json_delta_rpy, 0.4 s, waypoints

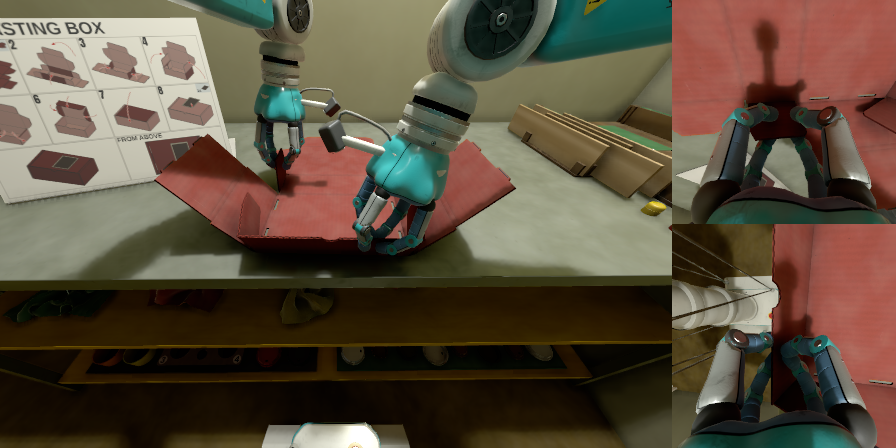R 356 -49 58, -15 30 -94, 67 -67 -32, 11, tips 0 -18 121, 5 0 114, 0 7 115, -13 0 120. L 563 107 63, -11 14 -98, -73 -69 -2, 23, tips 0 19 123, 18 0 123, 0 -18 123, -17 0 123. Base. Head 0 43. Camera 159 0 269, 73 0 -68, 0 -100 0

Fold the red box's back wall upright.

{"right": {"position": {"x": -1.7, "y": -0.7, "z": -5.2}, "rotation": {"roll": 0.1, "pitch": 1.0, "yaw": -0.2}, "grip": 0.00, "thumb": {"thumb_x": 0.0, "thumb_y": 16.9, "thumb_z": -10.0}, "index": {"index_x": -11.0, "index_y": 0.0, "index_z": -6.0}, "middle": {"middle_x": 0.0, "middle_y": -13.9, "middle_z": -6.7}, "ring": {"ring_x": 21.9, "ring_y": 0.0, "ring_z": -15.0}}, "left": {"position": {"x": 0.4, "y": 0.7, "z": -7.3}, "rotation": {"roll": 0.0, "pitch": 1.4, "yaw": 0.0}, "grip": 0.07, "thumb": {"thumb_x": 0.0, "thumb_y": -8.1, "thumb_z": 0.0}, "index": {"index_x": -7.7, "index_y": 0.0, "index_z": 0.1}, "middle": {"middle_x": 0.0, "middle_y": 7.9, "middle_z": 0.1}, "ring": {"ring_x": 8.5, "ring_y": 0.0, "ring_z": 0.2}}, "base": {"forward": -0.3, "left": 0.0, "turn_left": 0.0}}
